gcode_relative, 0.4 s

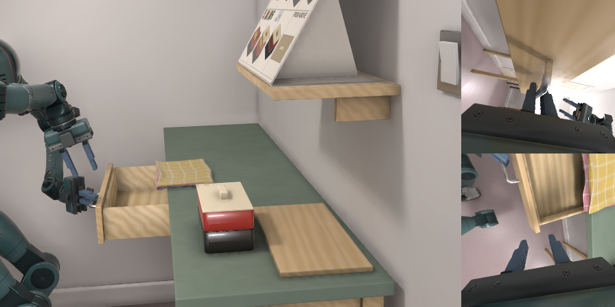R 346 -216 871, 31 5 -95, 95 -5 31, 42. L 350 -1 715, 65 -76 0, 0 0 100, 10. Base. Camera 478 -1768 1281, 16 96 -24, 99 -17 -2

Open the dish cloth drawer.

T2 G91 G1 X-17.7 Y1.1 Z1.0 A0.0 B0.3 C-0.9 S6.9
